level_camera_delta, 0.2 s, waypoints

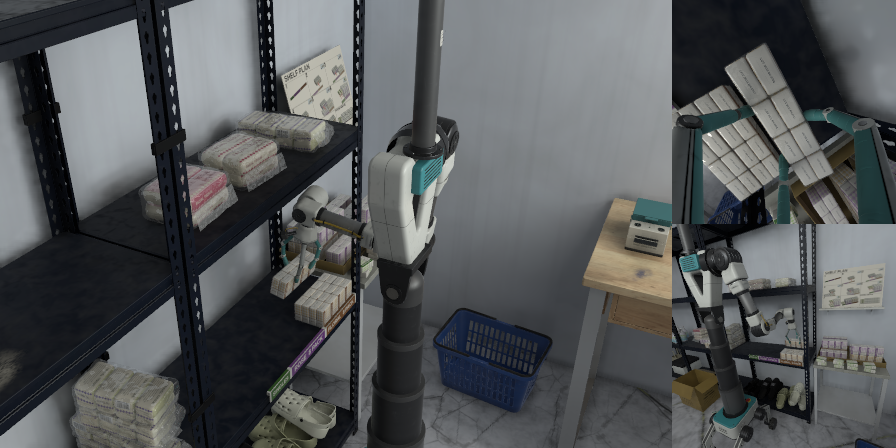R -134 1318 2043, -21 97 15, -3 -15 99, 80, tips 0 -50 200, 31 20 200, -45 26 200. Base. Camera 2117, 0 49 87, 100 0 0

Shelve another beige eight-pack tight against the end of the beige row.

R493543506500500501485t500504500i485492497m508500500 B500500500
